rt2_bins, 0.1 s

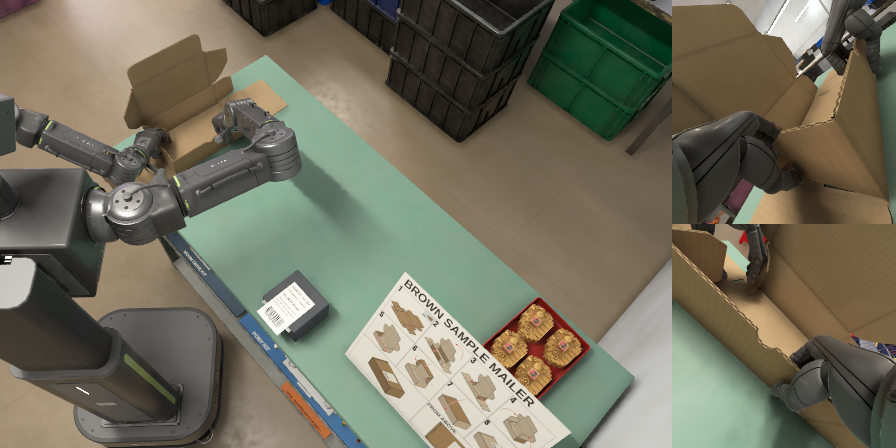R 513 -308 826, -4 -4 -100, 75 66 -6, 0, tips 13 32 103, 17 41 102, 5 42 103, -10 40 100, -23 43 92. L 483 -132 832, 42 -10 -90, -89 17 -43, 28, tips 13 -19 104, 18 -60 106, 3 -59 105, -11 -60 102, -23 -62 92. Base. Camera -458 -537 2084, 48 -5 -88, -4 -100 4

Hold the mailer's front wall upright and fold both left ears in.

0 128 128 128 128 128 128 255 128 128 128 128 128 128 128 128 128 128 128 128 128 128 128 133 128 128 128 128 128 166 128 128 128 128 128 128 128 128 128 128 128 128 128 128 128 128 128 128
